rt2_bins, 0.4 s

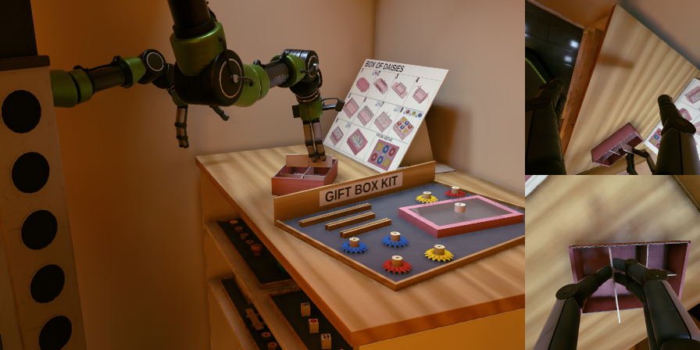R 604 -216 69, -3 -20 -98, -93 -35 10, 0, tips 0 -7 145, 12 7 146, -12 7 146. L 573 130 109, 33 -17 -93, 88 -29 37, 126, tips 0 75 146, 12 -74 147, -12 -74 147. Base. Camera -574 -872 413, 78 55 -28, 57 -82 -3

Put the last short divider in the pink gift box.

0 128 128 111 128 128 125 255 128 128 128 128 128 128 128 128 128 128 128 128 128 128 128 0 128 128 128 128 128 128 128 128 128 128 128 128
